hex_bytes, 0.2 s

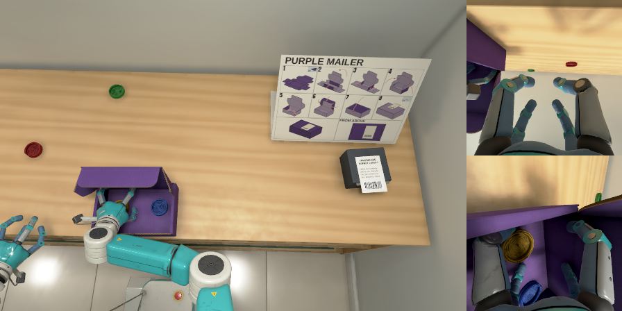R -340 980 211, -8 72 69, 75 -41 52, 98, tips 0 -59 123, 52 0 123, 0 52 123, -55 0 124. L -548 897 121, 7 50 86, -69 65 -32, 43, tips 0 28 123, 29 0 124, 0 -28 123, -28 0 123. Base. Camera 1845, 1 94 34, 100 -1 0

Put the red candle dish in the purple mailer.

8198167938008008003BF8008127FF8118008028008008008008008007AB7E68267FB7EE7729F78008257FD8258008018007D18017D28007FF800800800
